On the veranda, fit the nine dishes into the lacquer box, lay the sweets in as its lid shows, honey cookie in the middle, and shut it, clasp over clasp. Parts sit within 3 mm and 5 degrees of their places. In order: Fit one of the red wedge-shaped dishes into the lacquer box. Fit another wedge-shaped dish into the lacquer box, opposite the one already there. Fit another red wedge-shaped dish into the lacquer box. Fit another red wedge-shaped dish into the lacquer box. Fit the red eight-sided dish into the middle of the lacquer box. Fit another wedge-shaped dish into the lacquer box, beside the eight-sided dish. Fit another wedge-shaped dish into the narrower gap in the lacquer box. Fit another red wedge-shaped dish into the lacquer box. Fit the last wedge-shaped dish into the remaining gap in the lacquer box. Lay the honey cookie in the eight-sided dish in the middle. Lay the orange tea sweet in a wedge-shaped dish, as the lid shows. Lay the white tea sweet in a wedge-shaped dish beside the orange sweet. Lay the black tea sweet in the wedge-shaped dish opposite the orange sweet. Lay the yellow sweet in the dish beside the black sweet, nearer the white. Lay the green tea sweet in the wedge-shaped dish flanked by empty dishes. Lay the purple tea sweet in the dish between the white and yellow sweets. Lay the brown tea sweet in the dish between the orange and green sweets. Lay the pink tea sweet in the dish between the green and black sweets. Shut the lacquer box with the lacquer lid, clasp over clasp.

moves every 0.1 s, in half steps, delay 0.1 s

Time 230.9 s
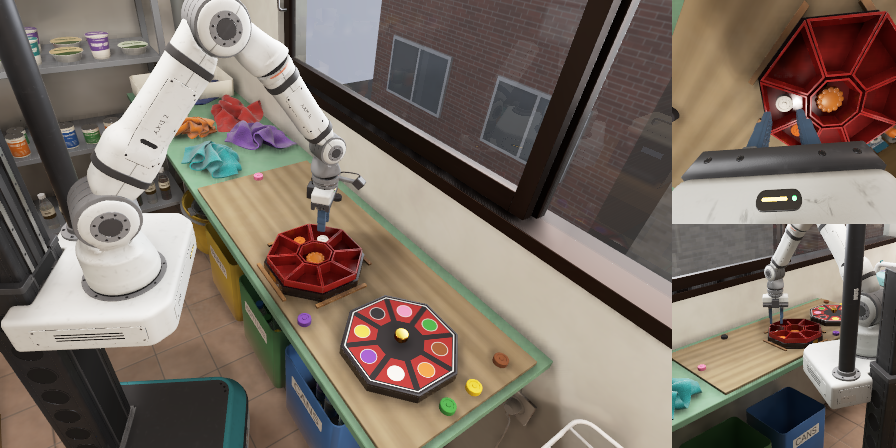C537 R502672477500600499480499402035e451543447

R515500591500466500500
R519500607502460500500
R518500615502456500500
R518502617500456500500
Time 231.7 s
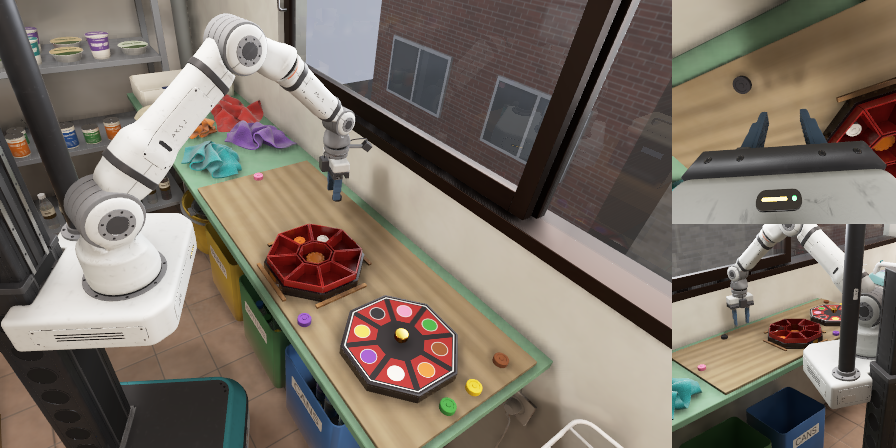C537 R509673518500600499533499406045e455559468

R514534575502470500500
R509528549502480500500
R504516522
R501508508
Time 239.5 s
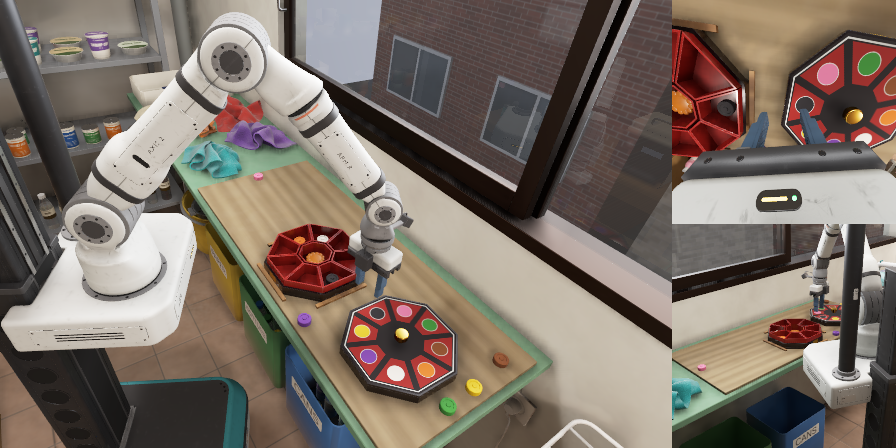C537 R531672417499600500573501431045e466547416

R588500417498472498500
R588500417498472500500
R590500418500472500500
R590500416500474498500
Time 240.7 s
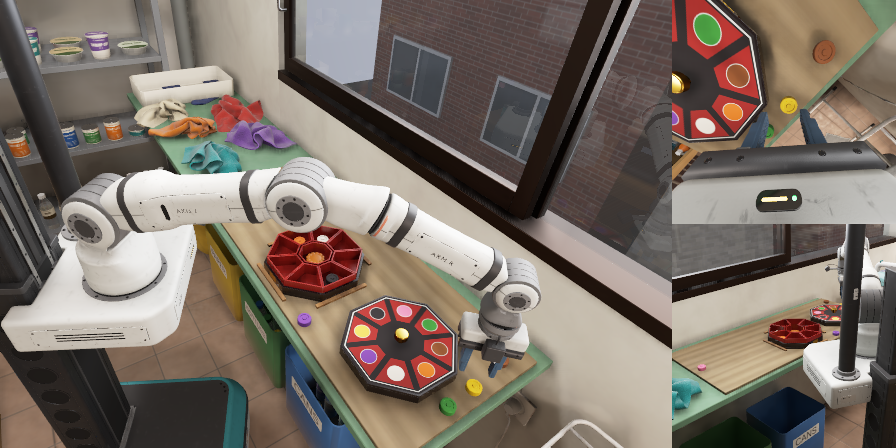C537 R579676370499600500598501478045e492594392

hold
hold
hold
hold
hold
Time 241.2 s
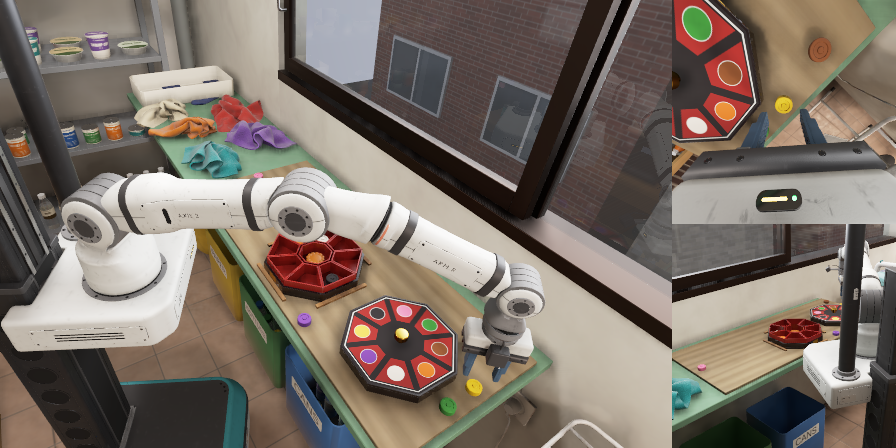C537 R580677369500600500598500478045e493597391

R500514500
R500530500
R500546500
R500548500
R500538500
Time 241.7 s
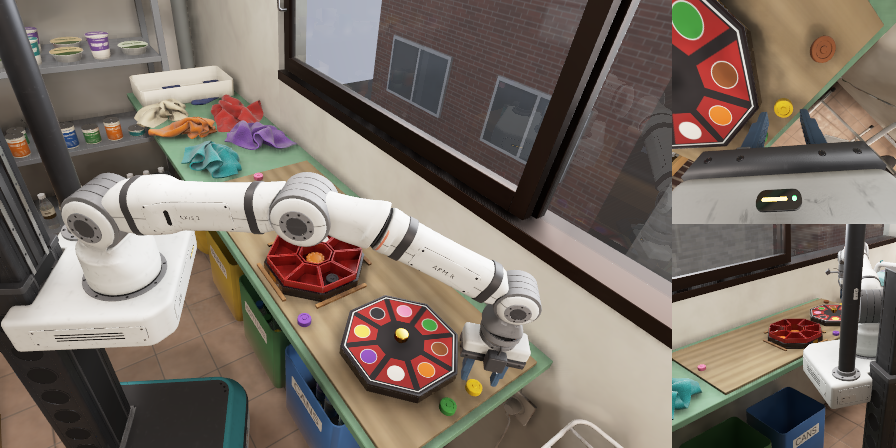C537 R580682369500600500598500478045e493599391

R500524500500500500485
R500512500
hold
hold
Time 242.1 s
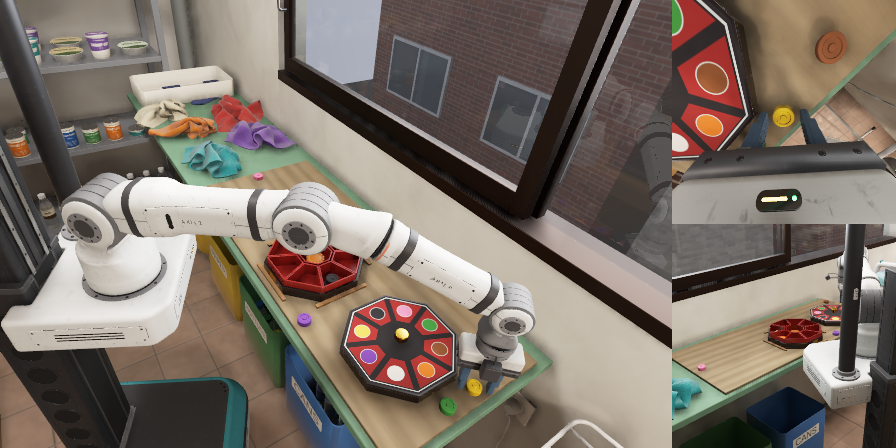C537 R580688369500600500598500478042e494603391

hold
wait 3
R500486500
R498468500
R495444507
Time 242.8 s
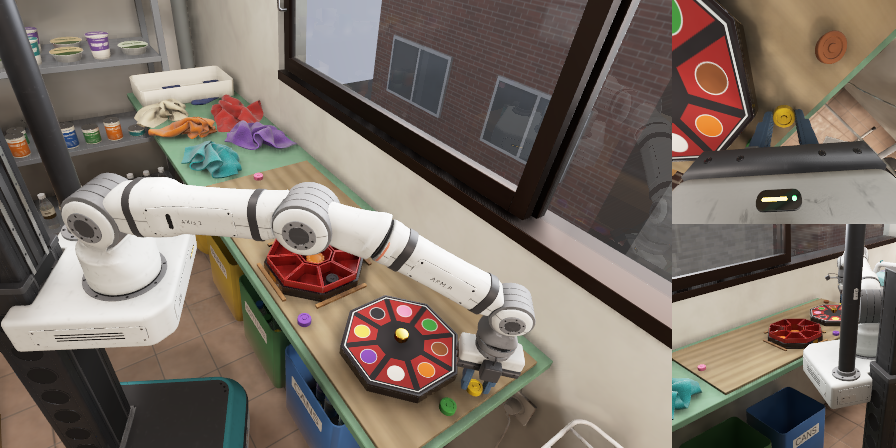C537 R580688369500600500598500478031e494603391

R486430518
R468434541
R448452564
R432472585
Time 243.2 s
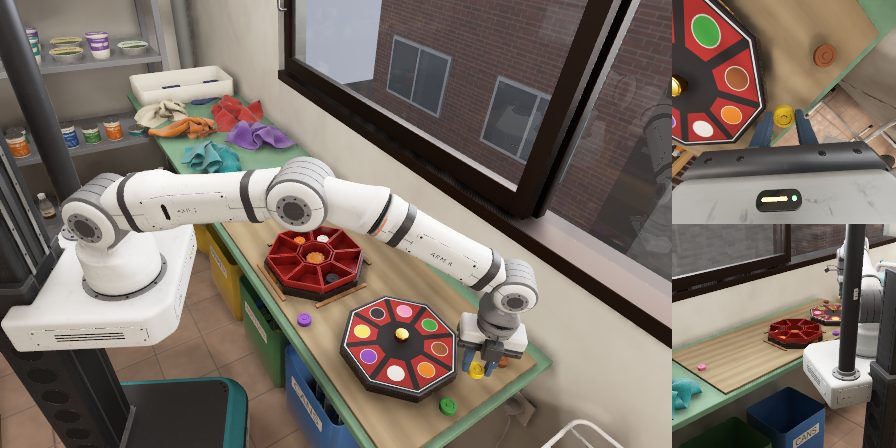C537 R577675373500600500598500478031e491589393

R425488594
R423498596
R423500596
R423500596
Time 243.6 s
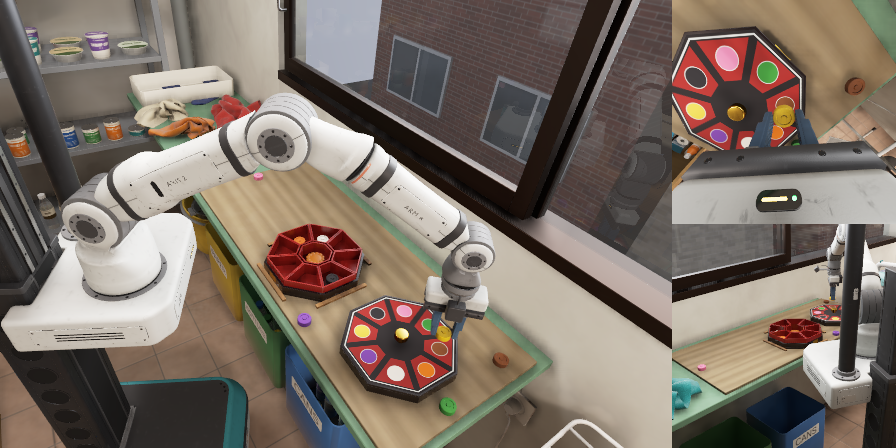C537 R563672392500600500598500478031e483569403

R423498596
R423498596
R423498596
R423500596
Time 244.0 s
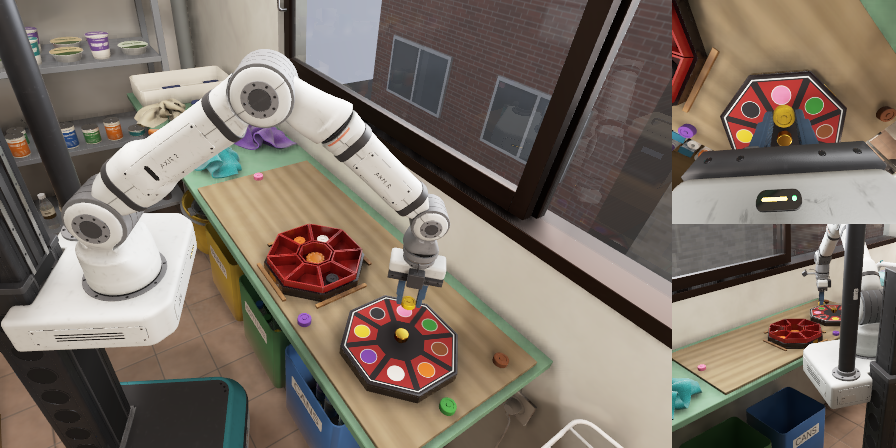C537 R548672412500600500598500478031e475556413

R423500596
R423500596
R423500594
R427504590
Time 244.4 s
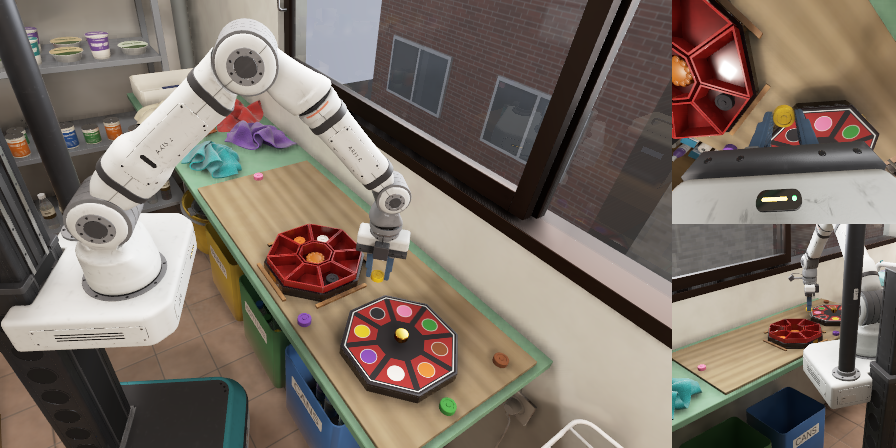C537 R533672432500600500598500478031e467549424

R436510581
R450514563
R468516541
R484512520
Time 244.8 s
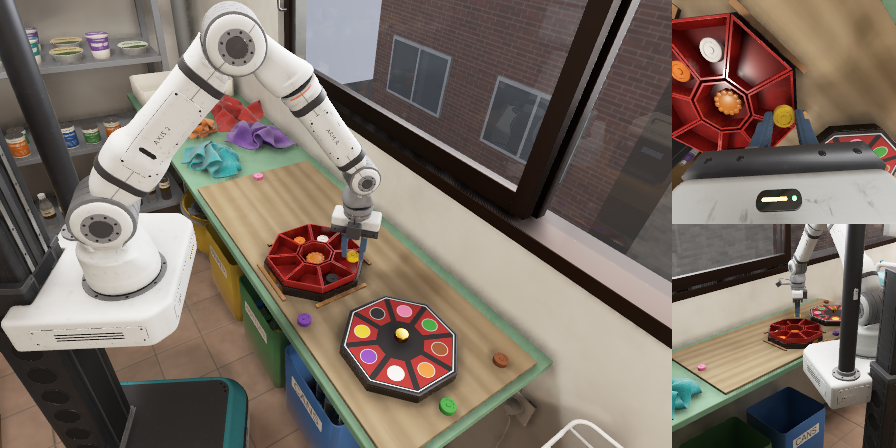C537 R520674449500600499598500479031e461545433

R493508507
hold
hold
hold
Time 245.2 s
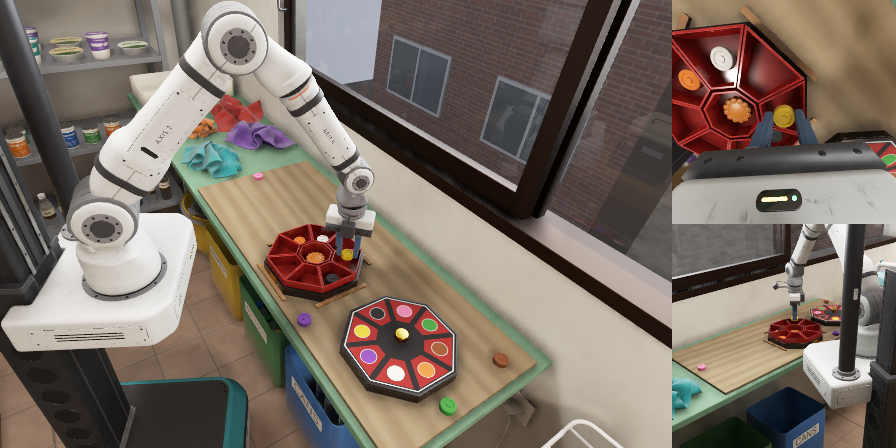C537 R517676452500600500598500479031e461546434

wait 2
R500506500
R500516500
R500528500
R500534500
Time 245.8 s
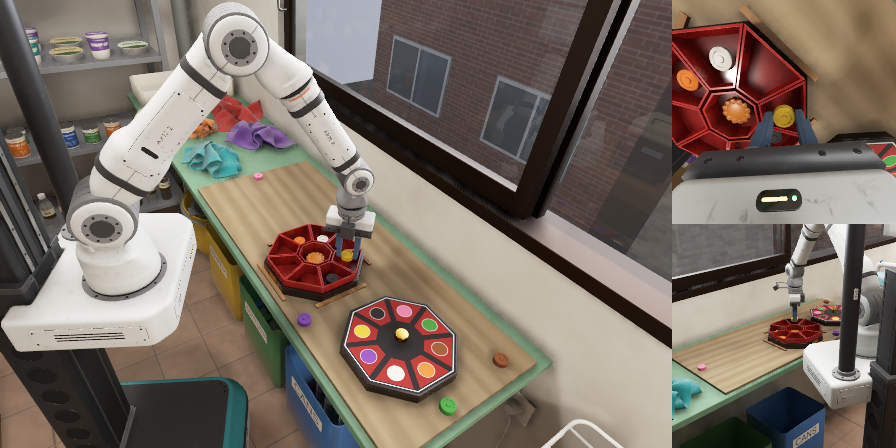C537 R517677452500600500598500479031e462547435

R500534500
R500528500
R500520500
R500512500
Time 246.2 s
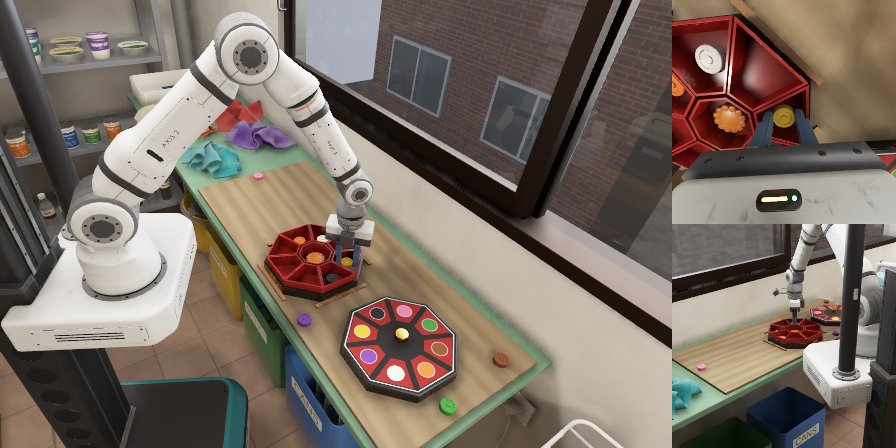C537 R518684452500600500598500479031e466550436

hold
hold
hold
R500500500500500500504
hold
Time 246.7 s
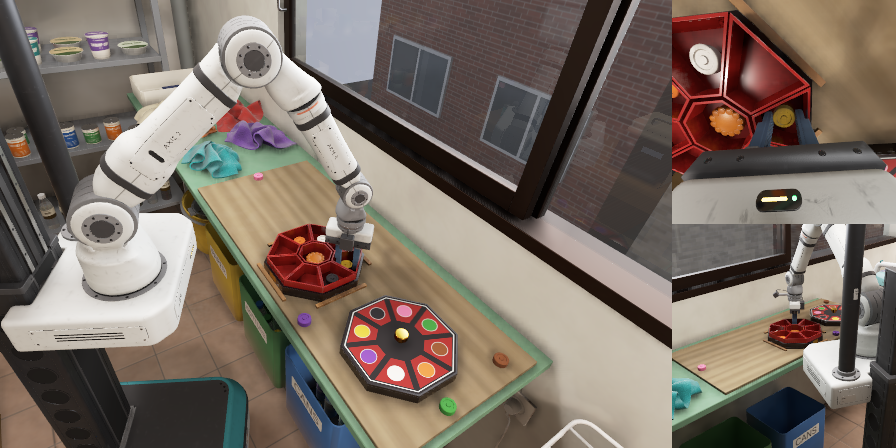C537 R518686452500600500598500479031e466551436

hold
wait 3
R500484498
R500466498
R498446500
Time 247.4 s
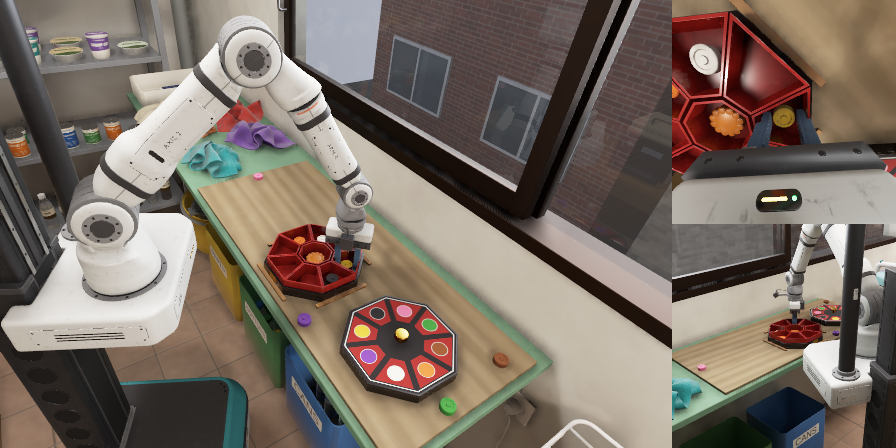C537 R518684452500600500598500479035e465549435

R498436500
R502446498
R507466489500498500510
R518486464500494502500
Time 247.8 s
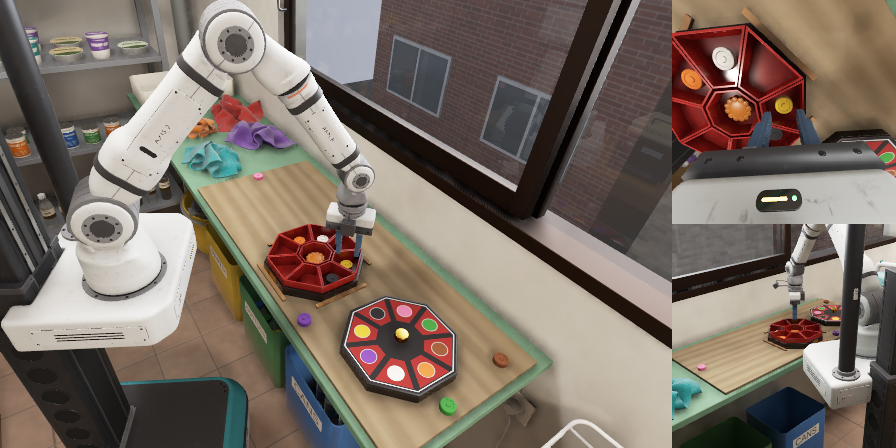C537 R518673452500600500598500479035e460545434

R534496436500490500500
R547500411500486500500
R556500396500482500500
R559500389500482500500
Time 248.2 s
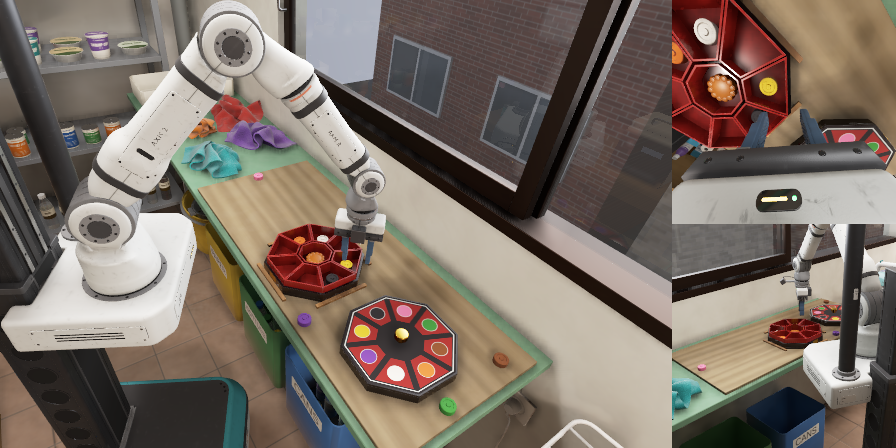C537 R524672440500600500599500485045e462545427

R559500387498482500500
R559500387498482498500
R559500387498482498500
R559500387500482500500
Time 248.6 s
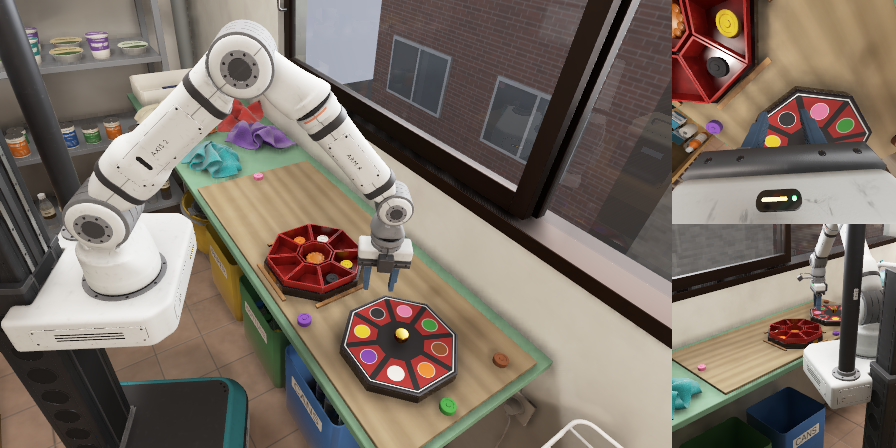C537 R535672417499600500600501498045e468549416

R559500389500482500500
R559500389500482500500
R557500390498482498500
R557500388498482498500
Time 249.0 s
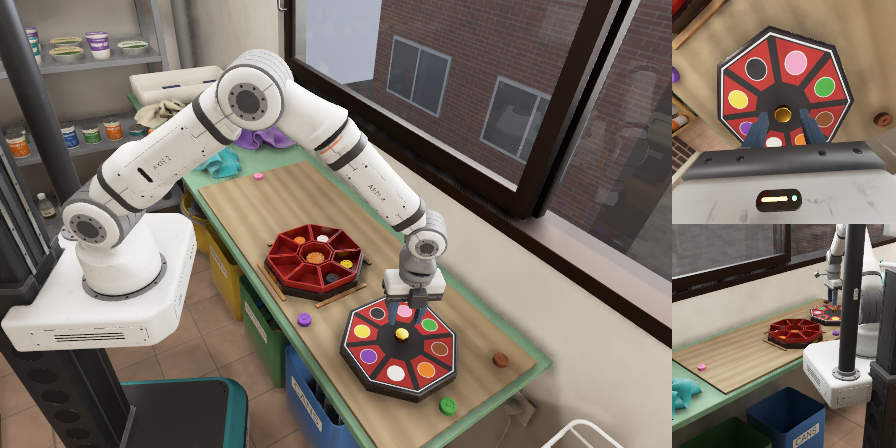C537 R547672394499600500599501511045e474557404

R557504390498482500500
R557510394500482500500
R552518404500484498500
R539520426500488498500
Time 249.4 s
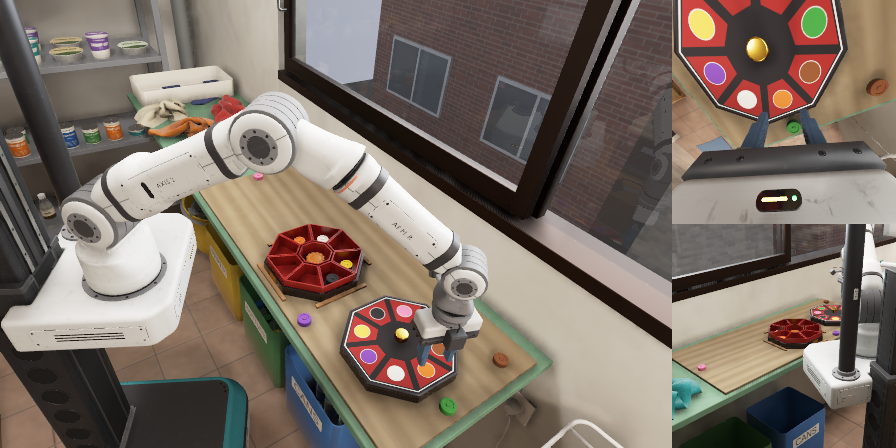C537 R559672371499600500597501524045e481569392

R525520451500492500500
R514514476
R505508491498498498500
hold
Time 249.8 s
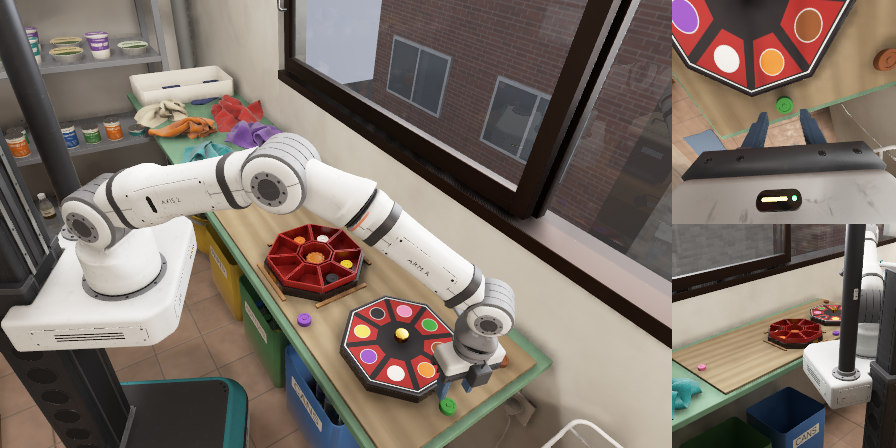C537 R564676359499600500595501530045e485580386

hold
R500500500
hold
hold
R500516500
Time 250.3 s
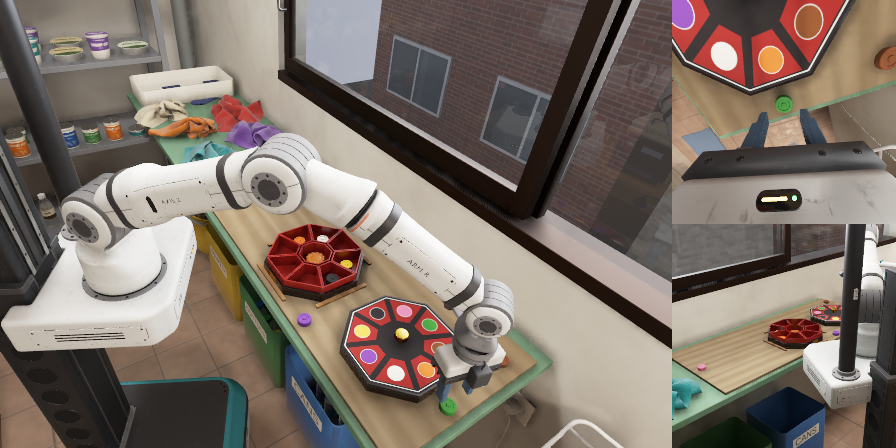C537 R565677359500600499595500531045e485579386

R500532500
R500546500
R500548500
R500538500
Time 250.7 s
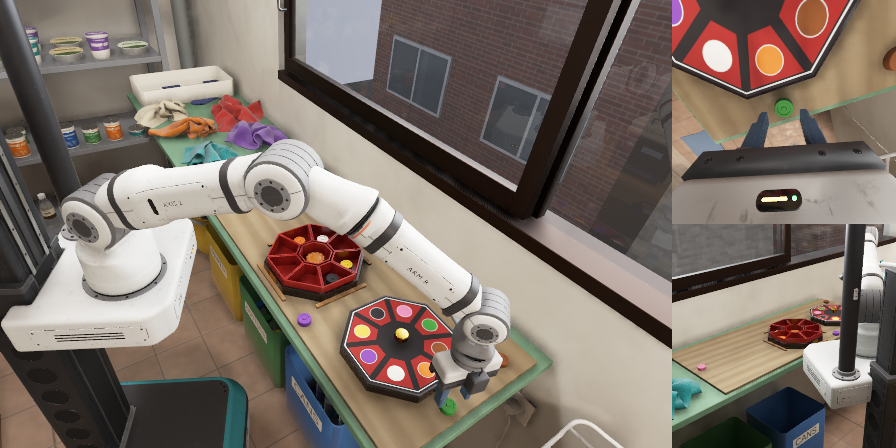C537 R565682359500600499595500531045e486582385

R500524500500500500485
R500510500
R498506500
hold
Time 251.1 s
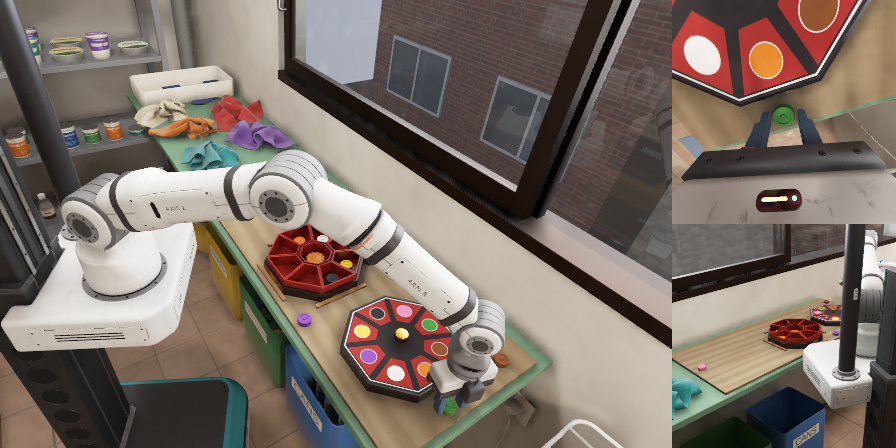C537 R565688359500600499595500531034e487586385

hold
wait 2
R500488500
R498470502
R489442511
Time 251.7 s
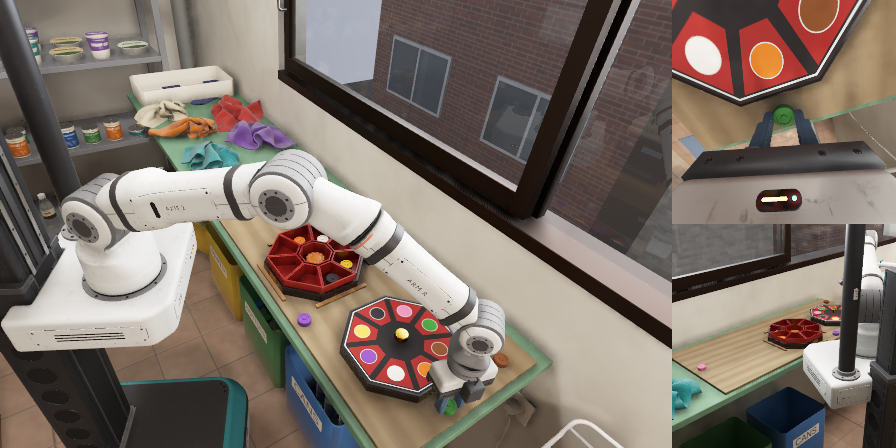C537 R565687359500600499595501531031e487585385

R474428525500498500500
R451432547500496500500
R431450567500494500500
R416472581500494500500
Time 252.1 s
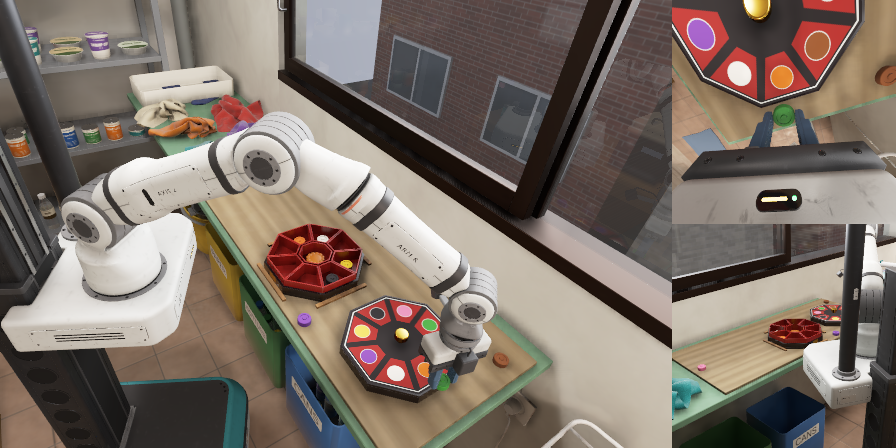C537 R558674366500600499595500532031e482572389

R412488585500492502500
R410498586500492502500
R412500587500492502500
R410498588500492500500
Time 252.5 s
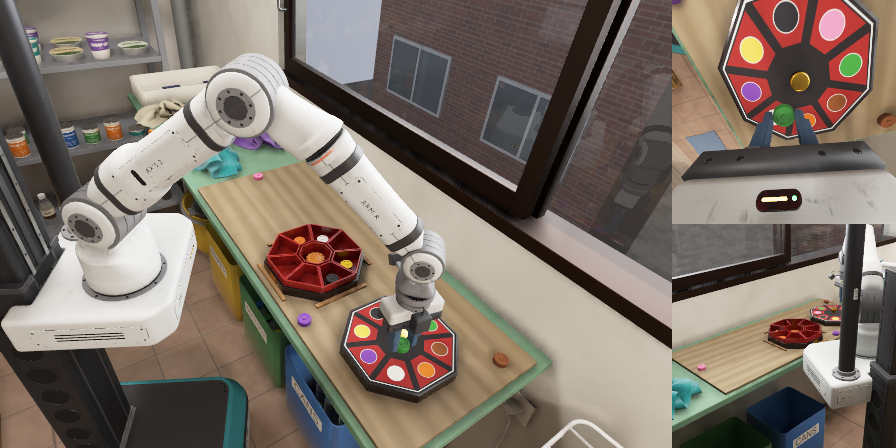C537 R540672384500600499593500537031e472555398

R410498588502492500500
R410500586502492502500
R412500585500492502500
R412500587500492502500
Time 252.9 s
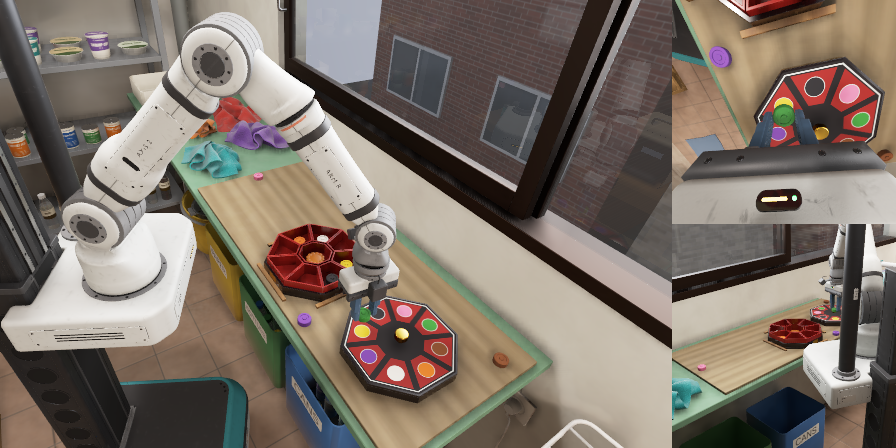C537 R522672402500600499590500543031e462545407

R410498588500492500500
R410498586502492500500
R412498585502492502500
R412500587500494502500
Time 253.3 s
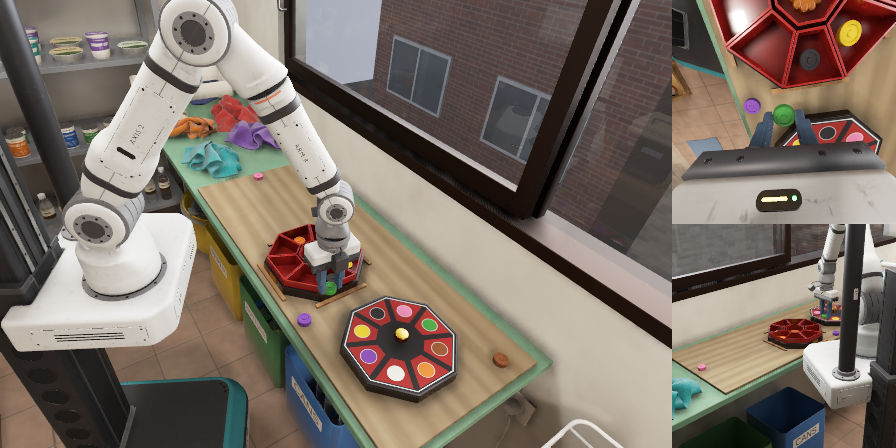C537 R504672420500600499588500548031e453537417

R412502587500494500500
R416506583502492500500
R423510574502492502500
R443514556
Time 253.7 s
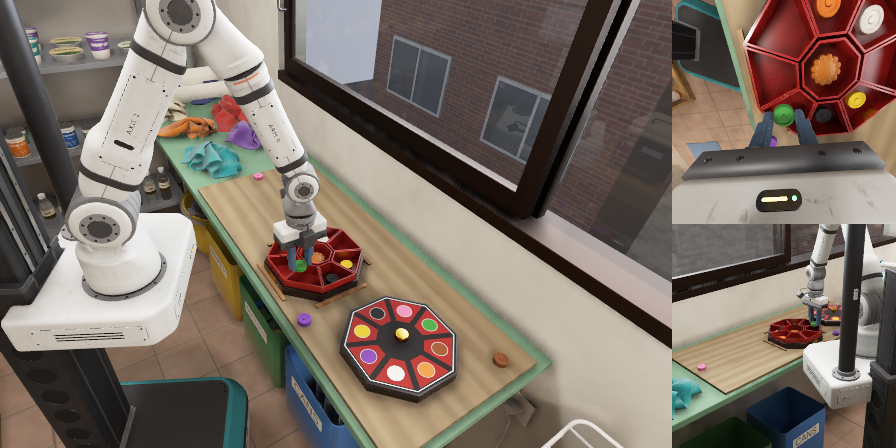C537 R487673438500600499585500552031e444533426

R464516538500498502500
R482512518
R493508507
R500502502
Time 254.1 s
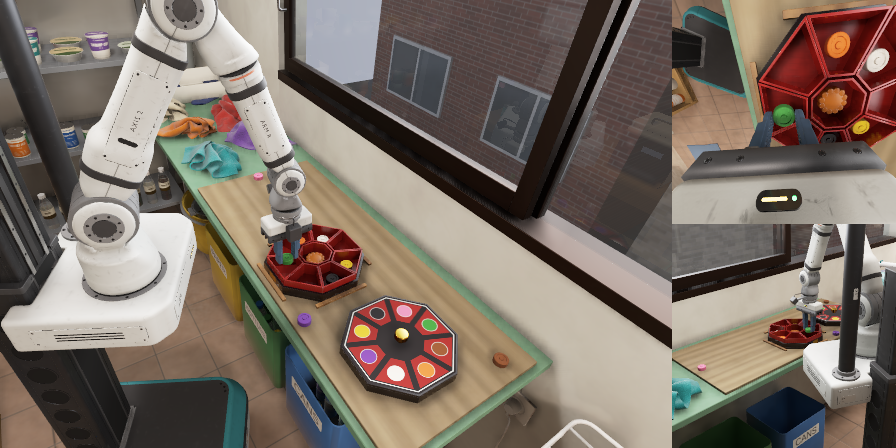C537 R480675445500600499584501554031e442533431

hold
hold
hold
hold
R500508500
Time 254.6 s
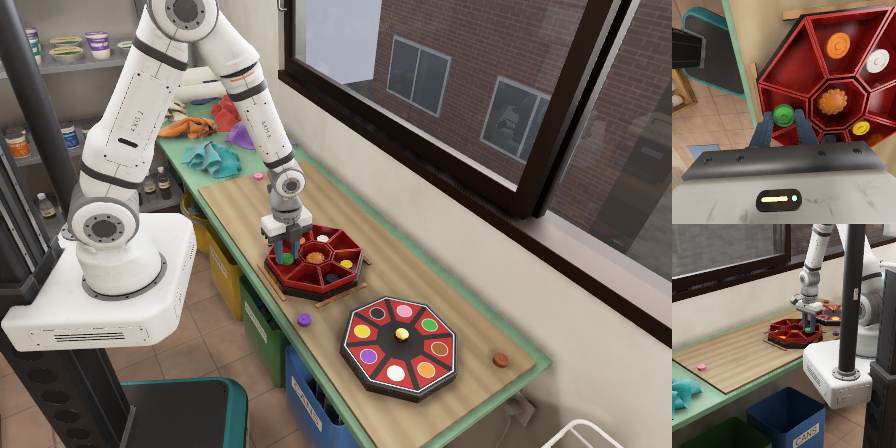C537 R480676445499600499584501554031e443533431

R502518500500498498500
R502528500
R500534500
R498534498
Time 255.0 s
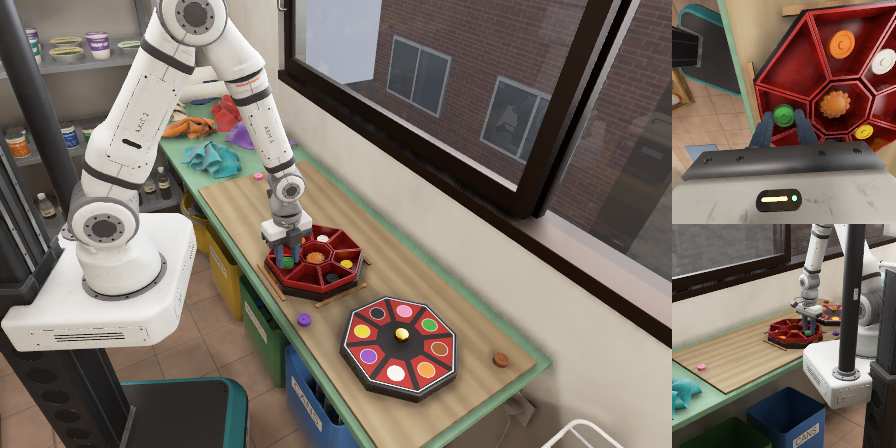C537 R480680445500600499584500554031e446535432

R498528498
R500518500
R500512500
hold
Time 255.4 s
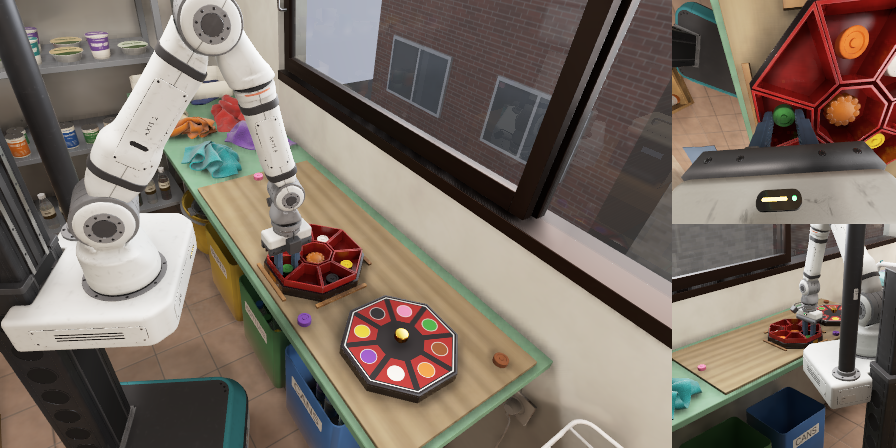C537 R480685445500600499584500554031e451539434

hold
hold
R500500500500500500503
hold
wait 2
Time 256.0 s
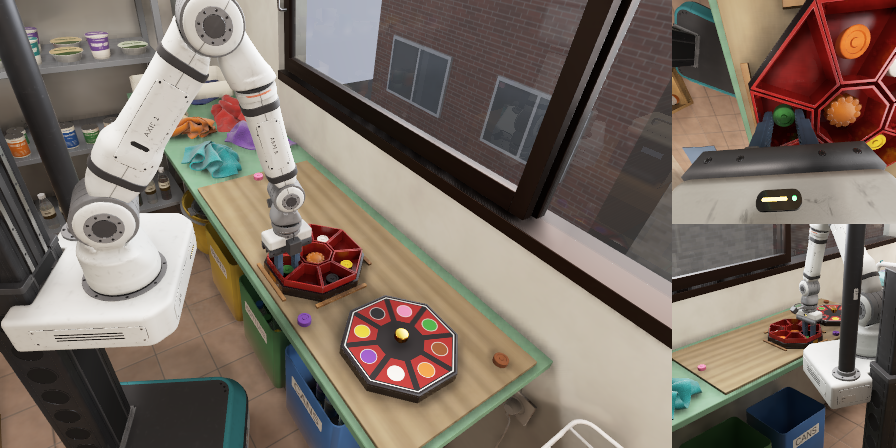C537 R480685445500600499584500555032e452539435

hold
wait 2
R500484500
R500466500
R500444500
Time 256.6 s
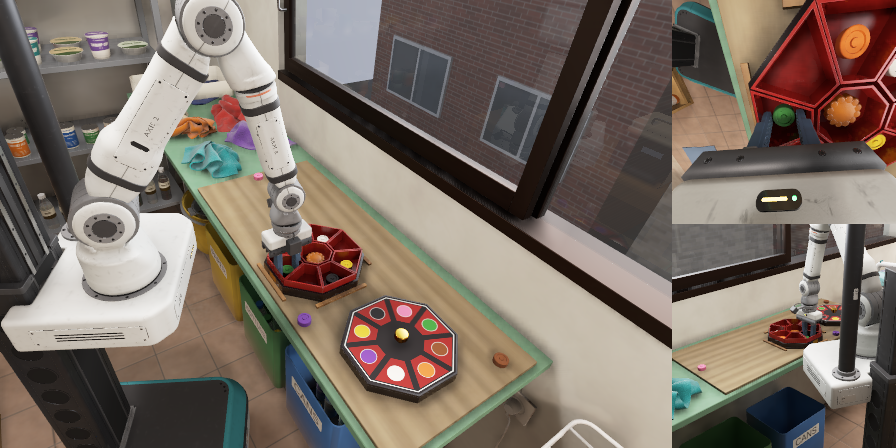C537 R480685445500600499584500555034e451538434

R498436500
R502448496
R505468487500500500511
R514486464
